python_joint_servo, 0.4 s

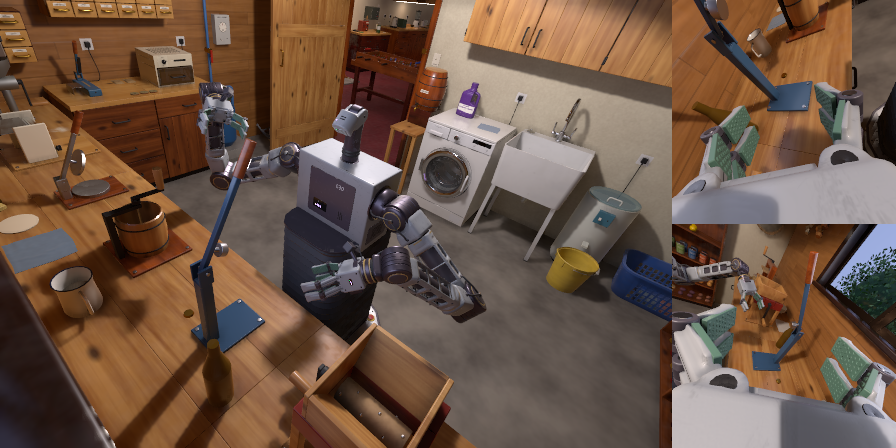R joints 37 50 27 129 -61 84 -15, 359 -250 478, 39 90 -19, 91 -34 23, 112. L joints -3 58 27 136 -78 71 -35, 449 239 237, 46 -73 -50, -89 -40 -23, 83. Torso joints 235. Camera 948 634 908, -66 -46 -59, -64 76 12
right.servo_j([0.654, 0.875, 0.477, 2.257, -1.059, 1.469, -0.261])
right.gripper.move(0.112)
left.servo_j([-0.055, 1.006, 0.469, 2.382, -1.366, 1.247, -0.607])
left.gripper.move(0.083)
torso.move(0.235)

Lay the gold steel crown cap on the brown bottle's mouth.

right.servo_j([0.651, 0.873, 0.479, 2.258, -1.059, 1.470, -0.262])
left.servo_j([0.050, 1.100, 0.099, 2.431, -1.694, 1.020, -0.309])
left.gripper.move(0.077)
